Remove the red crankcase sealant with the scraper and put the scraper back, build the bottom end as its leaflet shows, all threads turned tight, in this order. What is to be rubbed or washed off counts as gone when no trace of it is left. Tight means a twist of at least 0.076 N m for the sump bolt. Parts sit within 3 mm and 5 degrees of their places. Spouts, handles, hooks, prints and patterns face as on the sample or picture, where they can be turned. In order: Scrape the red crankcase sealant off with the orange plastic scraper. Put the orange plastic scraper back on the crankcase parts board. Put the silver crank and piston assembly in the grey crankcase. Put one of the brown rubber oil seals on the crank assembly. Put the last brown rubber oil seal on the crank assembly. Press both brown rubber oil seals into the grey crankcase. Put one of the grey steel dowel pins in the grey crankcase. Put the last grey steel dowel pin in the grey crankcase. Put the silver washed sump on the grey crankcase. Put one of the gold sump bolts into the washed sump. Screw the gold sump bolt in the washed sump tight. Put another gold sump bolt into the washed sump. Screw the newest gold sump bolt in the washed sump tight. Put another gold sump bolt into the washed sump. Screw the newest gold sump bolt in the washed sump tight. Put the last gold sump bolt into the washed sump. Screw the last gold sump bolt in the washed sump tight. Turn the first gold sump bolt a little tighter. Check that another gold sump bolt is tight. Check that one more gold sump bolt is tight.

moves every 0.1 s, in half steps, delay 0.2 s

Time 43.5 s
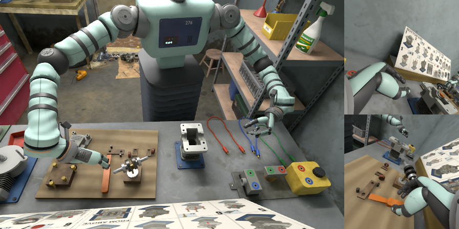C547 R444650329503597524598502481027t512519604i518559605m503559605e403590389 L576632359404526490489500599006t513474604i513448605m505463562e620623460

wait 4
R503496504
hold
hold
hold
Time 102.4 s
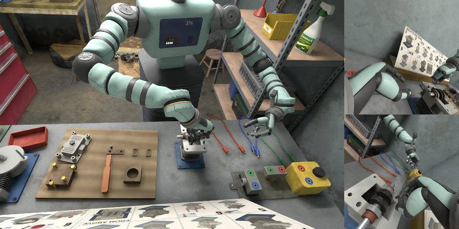C547 R523631348500600499600500505000t513534590i516542591m506537554e435581371 L576632359404526490490500600012t513478604i513444605m505463562e619624460

R380500510503510499500t501490501m500500504e397480541
R378508514502512501500i499509501m500500502
R378512514502512501500t500497500m500500502
R379516512502512501500m500500503
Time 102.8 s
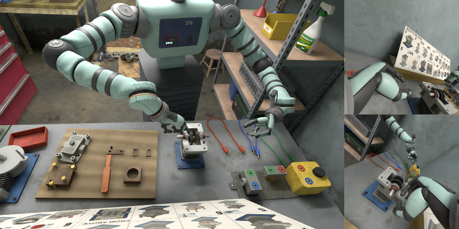C547 R501631350500600499600500498008t515525590i515554591m506537559e412576380 L576632359404526491490500600012t513478604i513444605m505463562e619624460

R379524512502510501500
R381530511502510501500
R386536512500512500500
R390544512500512500500
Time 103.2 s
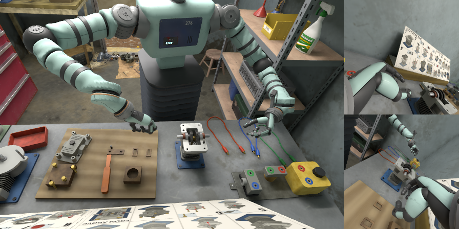C547 R474636352501600500599499489009t514524591i515556592m506537562e395573395 L576632359404526490490500600012t513478604i513444605m505463562e619624460

R399550512501510503500
R417558509501510503500
R434562507500512500500
R456558505500510500500
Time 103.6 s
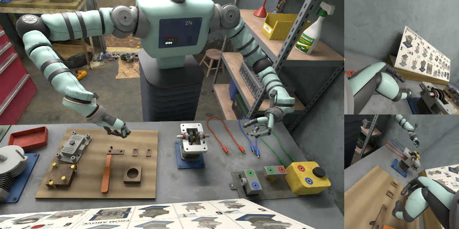C547 R451650354501600500598499480009t514524591i515556592m506537562e387571405 L576632359404526490490500600012t513478604i513444605m505463562e619624460

R476550505499506502500
R491534504
R496518503e504506493
R499506502
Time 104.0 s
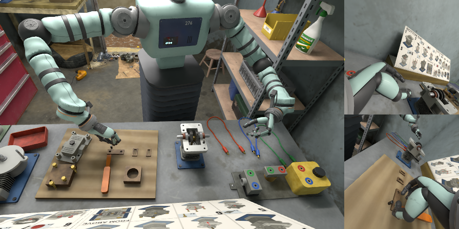C547 R446660355500600500597500476009t514524591i515556592m506537562e386576407 L576632359404526490490500600012t513478604i513444605m505463562e619624460

R502500501
hold
hold
hold
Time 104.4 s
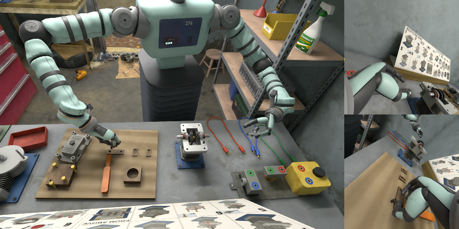C547 R446661355500600500597500476009t514524591i515556592m506537562e386576406 L576632359404526490490500600012t513478604i513444605m505463562e619624460

hold
R503496504
R503496502
hold
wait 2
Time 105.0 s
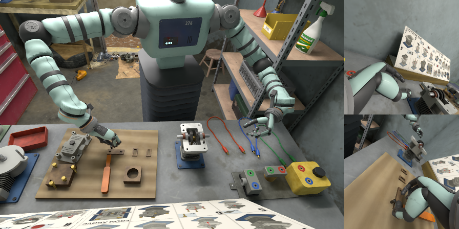C547 R446660355500600500597500476009t514524591i515556592m506537562e386576406 L576632359404526490490500600012t513478604i513444605m505463562e619624460

R501504503
R501512503
R501518503500502500500
R499520502t500503500i500497500
R499518502t500505500i500495500
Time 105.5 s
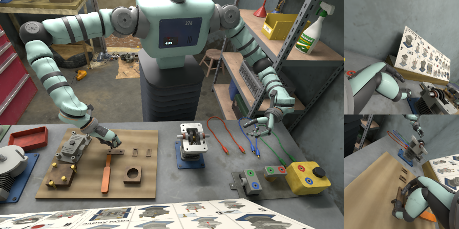C547 R446663355500600500597500475009t514524591i515556592m506537562e387578405 L576632359404526490490500600012t513478604i513444605m505463562e619624460

R501510503i500495500
R501502503i501494500
Ri501494500
Ri501494500
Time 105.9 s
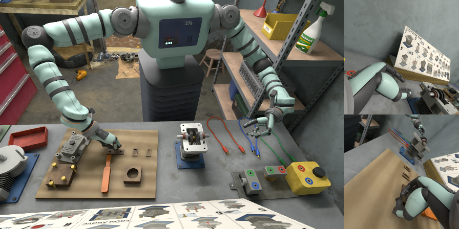C547 R446666355500600500597500475003t514528591i515551592m506537562e387580405 L576632359404526490490500600012t513478604i513444605m505463562e619624460

Rt500502500i501494499
Rt500500499i500499499
Rt501503498i501497498m500500499
Rt501505496i501496496m500500497
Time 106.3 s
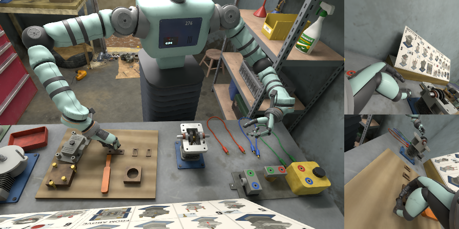C547 R446666355500600500597500475000t514529591i516546593m506537562e387580405 L576632359404526490490500600012t513478604i513444605m505463562e619624460

Rt501505497
R501496503t501506498i501494497m500500497
R501490503m500500497
R501480503
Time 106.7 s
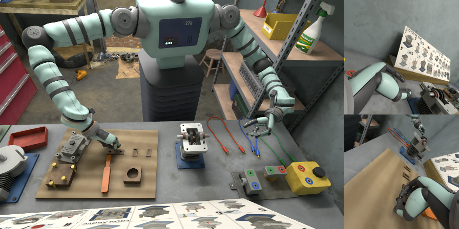C547 R446666355500600500597500475000t515529589i516545591m506537559e387580405 L576632359404526490490500600012t513478604i513444605m505463562e619624460

R505464503500496500500i500494497m500500497
R512448502500494500500
R528432504500492500500
R544422504500490500500m500500498
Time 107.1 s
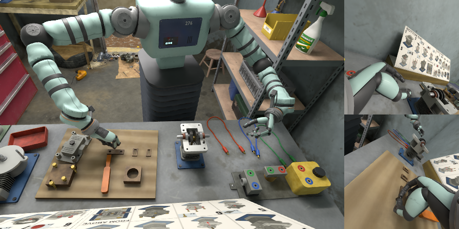C547 R448659355500600500597500477000t515529590i516545592m506537556e387576406 L576632359404526490490500600012t513478604i513444605m505463562e619624460

R565422507500488500500
R585426508500486500500
R598434509501486498500m500501498
R607444509501486498500e542508446
